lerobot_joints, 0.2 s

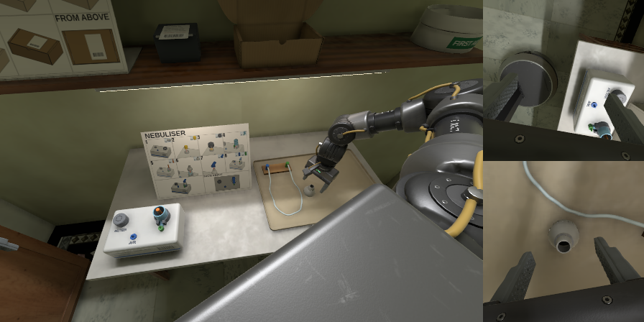R joints 80 77 -120 106 -52 -12 15, 335 -527 78, 0 1 -100, 98 17 0, 76. L joints 123 53 -123 128 -74 12 -134, 418 354 322, 0 0 -100, 91 -42 0, 110. Torso joints 858. Base. Head -31 50. Camera 117 -40 749, 55 -33 -77, -51 -86 0
{"right_j1.pos": 79.9, "right_j2.pos": 77.3, "right_j3.pos": -119.8, "right_j4.pos": 106.4, "right_j5.pos": -51.7, "right_j6.pos": -12.2, "right_j7.pos": 15.3, "right_grip.pos": 69, "left_j1.pos": 122.6, "left_j2.pos": 53.0, "left_j3.pos": -122.6, "left_j4.pos": 127.6, "left_j5.pos": -73.7, "left_j6.pos": 11.6, "left_j7.pos": -134.4, "left_grip.pos": 100, "t1.pos": 857.8, "forward.pos": 0.0, "left.pos": 0.0, "turn_left.pos": 0.0, "pan.pos": -30.9, "tilt.pos": 50.1}

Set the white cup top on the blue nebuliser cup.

{"right_j1.pos": 79.8, "right_j2.pos": 77.2, "right_j3.pos": -119.8, "right_j4.pos": 106.3, "right_j5.pos": -51.5, "right_j6.pos": -12.2, "right_j7.pos": 15.4, "right_grip.pos": 69, "left_j1.pos": 122.6, "left_j2.pos": 53.0, "left_j3.pos": -122.6, "left_j4.pos": 127.6, "left_j5.pos": -73.7, "left_j6.pos": 11.6, "left_j7.pos": -134.4, "left_grip.pos": 100, "t1.pos": 857.8, "forward.pos": 0.0, "left.pos": 0.0, "turn_left.pos": 0.0, "pan.pos": -30.9, "tilt.pos": 50.1}
